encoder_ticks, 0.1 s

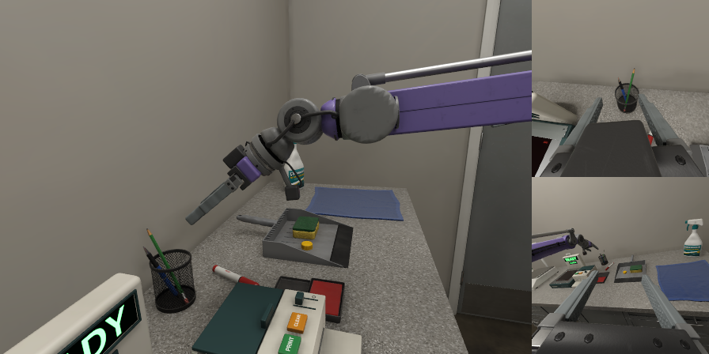R joints 15 -28 87 82 75 106, 349 -37 332, 47 86 -20, 79 -51 -35, 80. L joints 46 19 91 -7 35 16, 459 712 212, 43 64 -63, 83 -56 0, 67. Torso joints 290. Camera -65 834 405, 87 -42 -25, -45 -89 -4
2215,1731,3038,2981,2905,3260,80,2574,2268,3081,1965,2448,2234,67,290

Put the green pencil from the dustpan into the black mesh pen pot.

2215,1731,3037,2981,2904,3260,80,2574,2241,3048,1965,2448,2234,72,290
